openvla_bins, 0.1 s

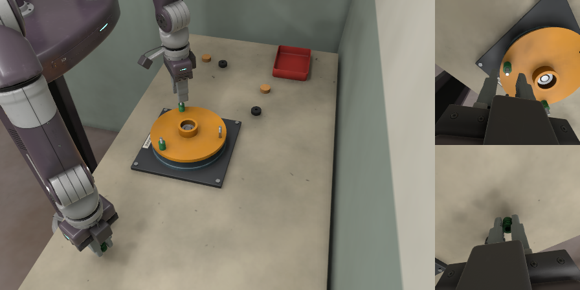R -249 214 758, -1 68 73, -62 57 -54, 17. L -103 -144 984, 0 69 72, 39 67 -64, 34. Base. Camera 737, 0 -69 -73

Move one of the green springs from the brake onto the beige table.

128 131 131 128 128 128 0 128 128 128 128 128 128 92 128 128 128
